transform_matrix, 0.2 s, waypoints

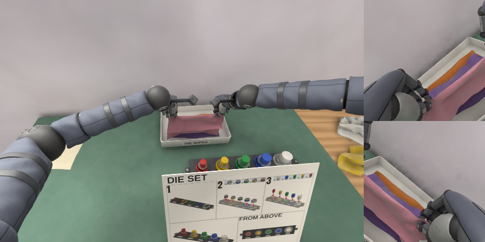R 623 -158 151, 2 7 -100, 98 21 3, 0, tips 18 46 122, 21 57 126, 4 51 124, -13 49 122, -28 51 109. L 608 34 162, 3 -7 -100, -100 6 -3, 0, tips 17 -45 122, 21 -56 126, 2 -48 125, -13 -47 122, -28 -49 109. Base. Head 0 48. Camera 129 0 662, 67 0 -74, 0 -100 0
right matrix: -0.213 0.977 0.018 0.623 0.975 0.211 0.071 -0.158 0.066 0.033 -0.997 0.151; gripper: 0.000; thumb: 0.018 0.046 0.122; index: 0.021 0.057 0.126; middle: 0.004 0.051 0.124; ring: -0.013 0.049 0.122; little: -0.028 0.051 0.109
left matrix: -0.065 -0.998 0.028 0.608 -0.995 0.063 -0.071 0.034 0.069 -0.033 -0.997 0.162; gripper: 0.000; thumb: 0.017 -0.045 0.122; index: 0.021 -0.056 0.126; middle: 0.002 -0.048 0.125; ring: -0.013 -0.047 0.122; little: -0.028 -0.049 0.109
base: 0.000 0.000 0.000
head: 0.000 0.839

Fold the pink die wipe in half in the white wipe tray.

right matrix: -0.214 0.977 0.007 0.605 0.975 0.213 0.066 -0.159 0.063 0.021 -0.998 0.147; thumb: 0.020 0.075 0.104; index: 0.019 0.033 0.115; middle: 0.005 0.045 0.120; ring: -0.013 0.048 0.122; little: -0.028 0.052 0.109
left matrix: -0.063 -0.998 0.010 0.590 -0.996 0.062 -0.071 0.032 0.070 -0.014 -0.997 0.158; thumb: 0.020 -0.077 0.104; index: 0.019 -0.034 0.115; middle: 0.005 -0.038 0.119
